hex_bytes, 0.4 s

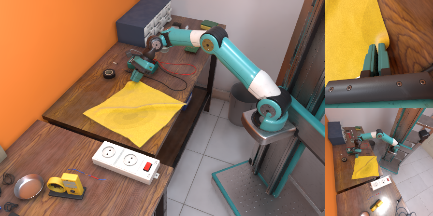R -135 839 1061, -51 75 -43, -64 0 77, 4. Camera 1632, 0 70 72, 100 1 0

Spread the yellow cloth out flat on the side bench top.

7A28BE86C82C7F87D9FFF
